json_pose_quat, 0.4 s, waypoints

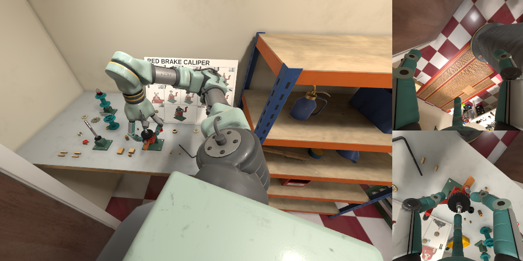R 370 -363 101, 0 0 -100, 94 34 0, 55, tips 0 -35 146, 31 18 146, -30 18 146. L 327 355 242, 0 0 -100, 0 -100 0, 142, tips 0 82 147, 71 -41 147, -71 -41 147. Base. Head -68 46. Camera 57 -78 506, 25 -65 -72, -93 -37 0
{"right": {"position": [0.370, -0.363, 0.101], "rotation": [0.001, -0.575, -0.818, 0.002], "gripper": 0.055, "thumb": [0.000, -0.035, 0.146], "index": [0.031, 0.018, 0.146], "middle": [-0.030, 0.018, 0.146]}, "left": {"position": [0.327, 0.355, 0.242], "rotation": [0.002, -1.000, 0.000, -0.002], "gripper": 0.142, "thumb": [0.000, 0.082, 0.147], "index": [0.071, -0.041, 0.147], "middle": [-0.071, -0.041, 0.147]}, "base": [0.000, 0.000, 0.000], "head": [-1.192, 0.800]}

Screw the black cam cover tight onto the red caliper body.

{"right": {"position": [0.371, -0.361, 0.110], "rotation": [0.001, -0.444, -0.896, 0.002]}, "head": [-1.190, 0.800]}
